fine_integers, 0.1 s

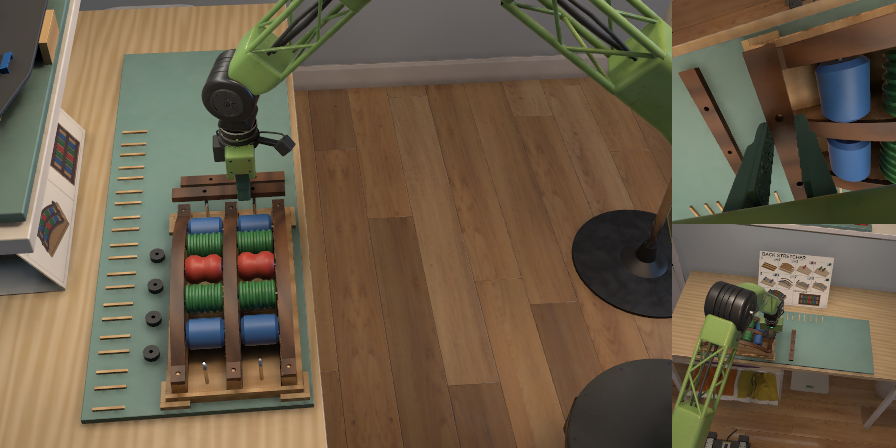R 939 -46 875, 0 0 -100, -22 98 0, 23. Base. Camera 646 1051 2001, 8 -68 -73, -99 -13 1
93930,-4634,87496,3453,-31191,31,2257,0,0,0

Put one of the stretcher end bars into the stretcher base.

93855,-4533,87310,3448,-31204,26,1303,6,10,0
